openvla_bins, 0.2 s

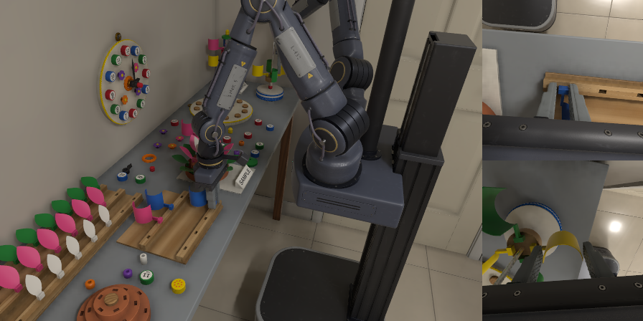R 202 -407 1702, -4 84 54, 100 7 -3, 57. L -74 112 1034, 3 86 50, -32 49 -81, 17. Base. Camera 680, 4 -85 -53

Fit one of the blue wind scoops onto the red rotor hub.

128 128 128 128 128 128 132 128 128 128 128 128 128 1 128 128 128
